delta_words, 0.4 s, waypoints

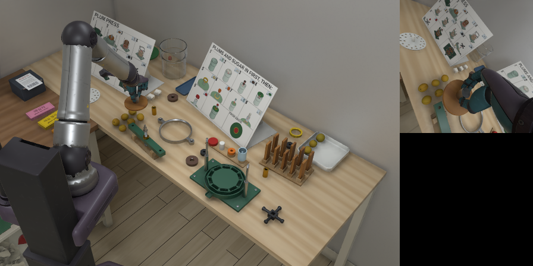R -254 1205 1505, 0 100 0, 18 0 98, 20, tips 15 29 124, 24 64 126, 6 63 125, -10 42 56, -22 42 51. Base. Camera 1391, 1 68 73, 100 -1 0

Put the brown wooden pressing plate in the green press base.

R right 87 up 23 near 77 cw 2 close 15t501519494i498489497m500491496r499500500l500500500 B499500500
